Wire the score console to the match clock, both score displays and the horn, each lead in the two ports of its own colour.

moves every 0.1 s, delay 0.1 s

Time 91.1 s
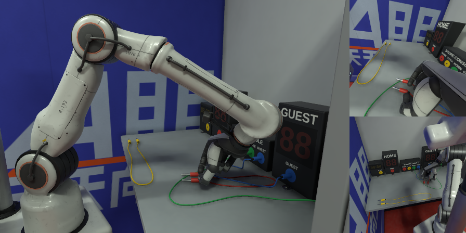C513 R519587412457590503508501600012t524543654i524591657m509561605r486557594l470556584e457487385

R498502489500493500500
R500501487500493500500
R500501485500493500500
R501502485500493501500
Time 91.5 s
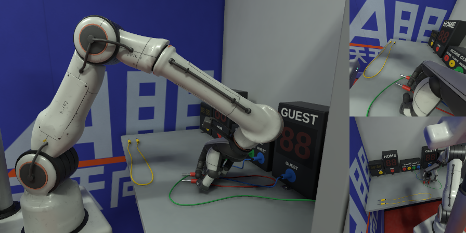C513 R518589408457590499500500600012t524543654i524591657m509561605r486557594l470556584e459488384

R502503487500494501500
R501505491499496500500
R500504495499497500500
R499502498
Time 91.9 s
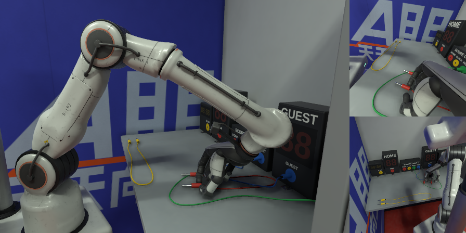C513 R519591402457590496491500600012t524543654i524591657m509561605r486557594l470556584e462490383

hold
hold
R498499499500506500500t500504500i500495500
R496499499500512500500
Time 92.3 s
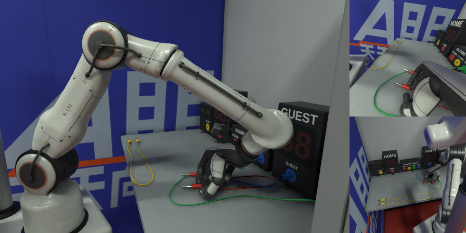C513 R519591401457590495490501599012t524543654i525591657m509561605r486557594l470556584e463490383

R497500498500509499500t500504500i501495500
R498500499i501494499
R499500500500501500500t500502500i501495500
Rt500502500i500495500
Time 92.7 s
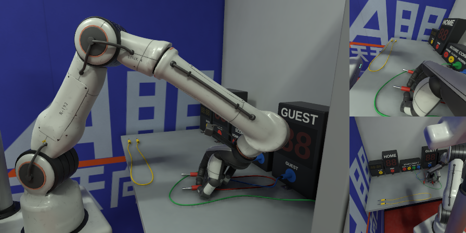C513 R518591401457590500501501600004t524547654i525585657m509561605r486557594l470556584e460488382

Rt500503500i500495500
Rt500504500i500495500
Rt500500499i500499499
Rt501502498i501497497m500501499r500500498l500500499
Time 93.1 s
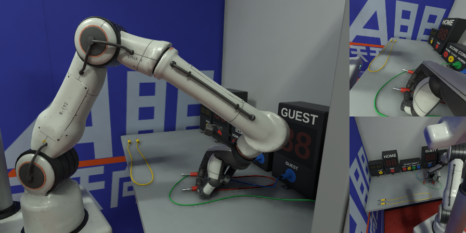C513 R518591401456590500502501600000t524550655i526580657m509561605r486557594l470556584e460488382

R499498500t501505497i501494496m500500495r500500496l501500496
R499496500t501504498i501496498r500500496
R500493500t500503500i500498500m500500495r500500496l501501496
R500490500m500500496r500500496l501501496
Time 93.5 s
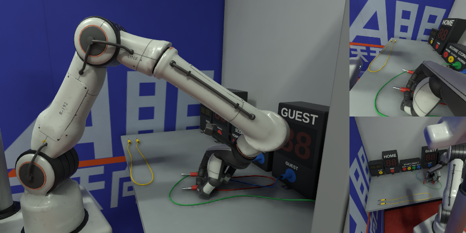C513 R518591401456590500502501600000t525550654i526579656m509562601r486557590l470556581e460488382

R499482502499504500500m500500496r500501496
R498474504499510500500t500503499i501496499m500500496r500501496l500501497
R498464511498517500500
R497459519497523500500t500504498m500501497r499501498l500501498
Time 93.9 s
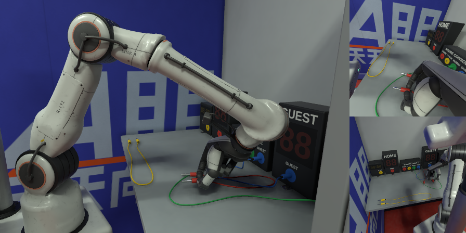C513 R518585402456590501506502600000t525550655i526580657m509562596r486557586l470557577e455486382

R497463527496527500500t500505498i500495498m500501497r499502498l500501498
R496470531496528501500t500506498i500494497m500501497r499501497l500501498
R497478534497528501500t500506497m500501497r500501497l500501498
R498485533498527501500t500507497i501493497r500502498
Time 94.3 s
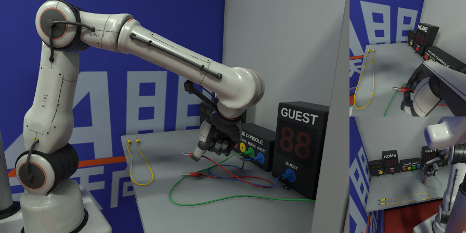C513 R517568414458590513545508589000t525550655i526579657m509563591r486559582l469559574e436479386

R499491533498527501500t501508496i502493496
R500496531497526501500r500502499l500500499
R500499529498526501500
R501501527498525501500
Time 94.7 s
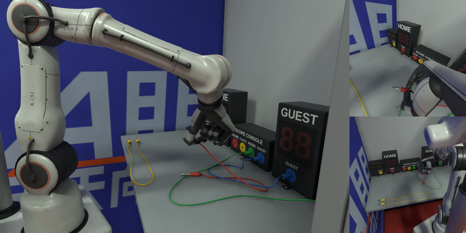C513 R517564428463589525575513565000t525550654i527579657m509564589r486560580l469559573e420476388

R502504524498523501500
R502505522498521501500
R502506520499520501500
R502506518499519501500
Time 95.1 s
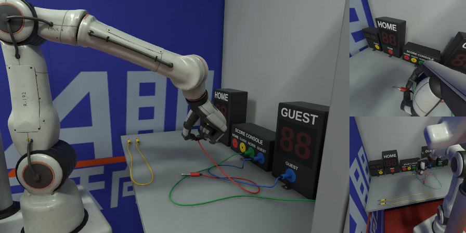C513 R518565438470589534591517538000t525550654i527579657m509564589r486561580l469559572e410477388

R502507516499518501500
R503506515499517501500
R503506514499516501500
R503506513500516501500
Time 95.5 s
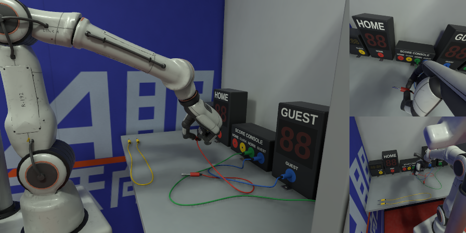C513 R520567446477589540597520511000t525550654i527579657m509564589r486561580l469559572e407477386

R503506512500516502500
R504506512500516502500
R505507512500516501500
R505507512500516502500
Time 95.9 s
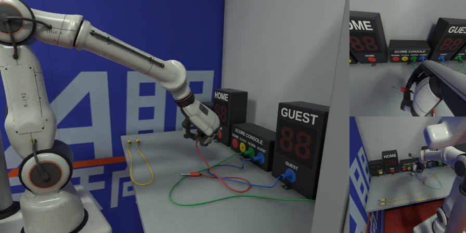C513 R522570453486588545596523485000t525550654i527579657m509564589r486561580l469559572e408477385

R504507512500517502500
R505507512501518502500
R506508513501519502500
R508508513501521502500
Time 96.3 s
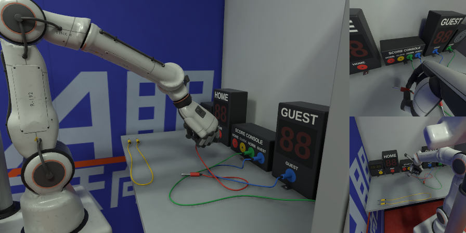C513 R524574458495588548589526462000t525550654i527579657m509564589r486561580l469559572e413476387

R509509514502524503500
R510510514502526503500
R512510513502527503500
R513509512503528502500
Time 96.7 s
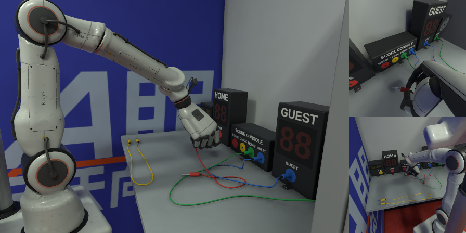C513 R529578465509586550569530435000t525550654i527579657m509564589r486561580l469559572e421477393

R514509511503528502500
R514507510503526502500
R512506507503522501500
R510504505503516501500
